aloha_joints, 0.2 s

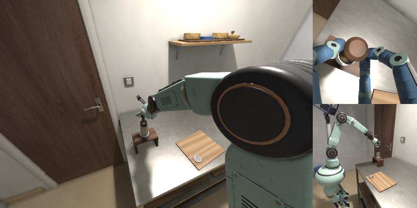R joints -12 13 108 -1 11 93, 598 124 297, 66 14 -73, 18 -98 -3, 23, tips 0 -41 147, 8 5 145, -7 4 145. Torso joints 311. Base. Camera 56 189 733, 81 -20 -55, -24 -97 0
[-0.203, 0.223, 1.891, -0.024, 0.193, 1.620, 0.16, 0.000, -0.041, 0.147, 0.008, 0.005, 0.145, -0.007, 0.004, 0.145, 0.311, 0.000, 0.000, 0.000]

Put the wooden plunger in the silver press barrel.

[-0.202, 0.230, 1.897, -0.024, 0.179, 1.620, 0.05, 0.000, -0.027, 0.144, 0.004, -0.004, 0.141, -0.004, -0.005, 0.142, 0.311, 0.000, 0.000, 0.000]
